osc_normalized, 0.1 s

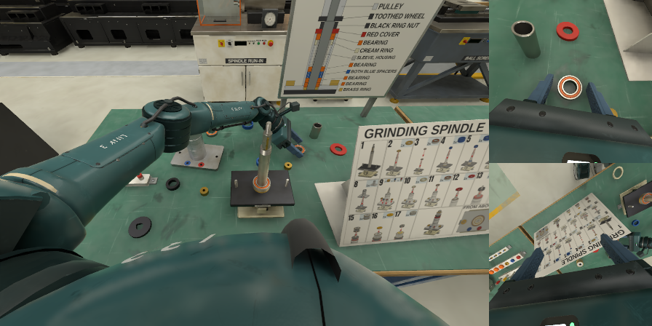R 386 -306 391, 0 0 -100, 0 100 0, 110. L 615 -43 22, 8 -74 -67, -99 -12 0, 64. Base. Head 15 50. Camera 104 20 502, 62 17 -77, 26 -97 0

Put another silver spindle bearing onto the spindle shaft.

[0.000, 0.000, 0.000, 0.000, 0.000, 0.000, -1.00, 0.000, 0.000, 0.000, 0.000, 0.000, 0.000, -0.16, 0.000, 0.000, 0.000, 0.000, 0.000]
